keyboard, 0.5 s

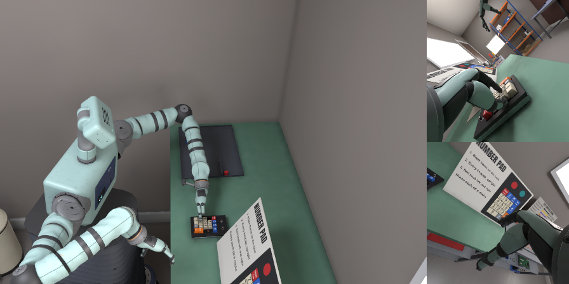R -150 1107 750, 0 100 0, 98 0 -21, 81, tips 13 -10 103, 18 89 104, 3 90 105. L -17 1292 1078, 5 89 -46, -9 46 88, 8, tips 12 -26 104, 13 -56 106, 6 -37 57. Camera 1331, 2 63 77, 100 -3 0

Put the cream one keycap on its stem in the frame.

L> r1 s2 z10 thumb 1 4 0
